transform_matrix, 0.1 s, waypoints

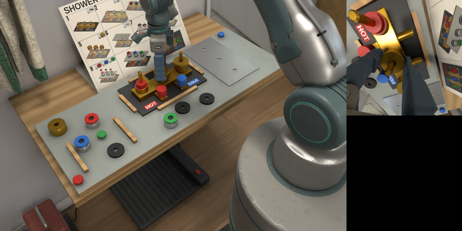R 595 15 80, 1 0 -100, 80 -60 0, 51. Camera -152 469 773, 57 -38 -73, -58 -81 -4
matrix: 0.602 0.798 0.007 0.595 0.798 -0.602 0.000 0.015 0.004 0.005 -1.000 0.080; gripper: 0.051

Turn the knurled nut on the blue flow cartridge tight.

matrix: 0.912 0.411 -0.004 0.584 0.411 -0.912 -0.011 0.007 -0.008 0.008 -1.000 0.079; gripper: 0.040
